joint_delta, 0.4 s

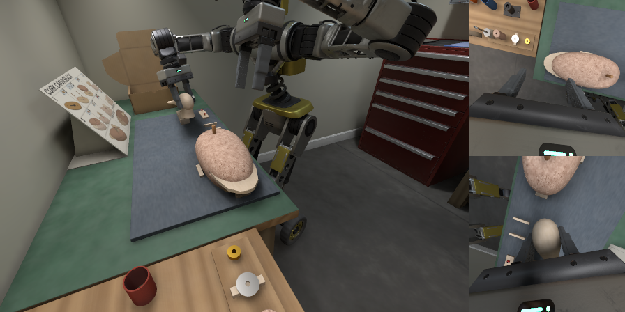R joints 88 34 -81 106 -82 85 -31, 405 -54 954, -5 26 -96, 97 22 1, 44. L joints 102 65 -72 108 -93 105 20, 446 323 1089, 33 8 -94, -33 -92 -20, 80. Torso joints 366. Base. Camera 746 643 1197, -52 -66 -54, -76 65 -6

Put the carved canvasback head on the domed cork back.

R545347487452452452812495 L502499501498501502499500 T498
